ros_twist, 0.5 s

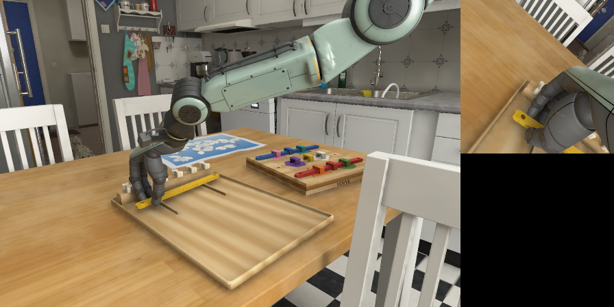R 782 89 31, 5 -2 -100, 93 -37 5, 15, tips 19 39 149, 31 73 150, 8 74 150, -14 48 79. Camera 376 633 321, 34 -90 -28, -94 -35 -2

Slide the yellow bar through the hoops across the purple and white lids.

twist: {linear: {x: -0.001, y: 0.002, z: -0.002}, angular: {x: 0.00, y: 0.00, z: 0.00}}
gripper: {position: 0.000}
thumb: {thumb_x: 0.005, thumb_y: 0.032, thumb_z: -0.010}
index: {index_x: -0.002, index_y: -0.015, index_z: -0.004}
middle: {middle_x: -0.001, middle_y: -0.014, middle_z: -0.005}
ring: {ring_x: 0.001, ring_y: 0.000, ring_z: -0.005}
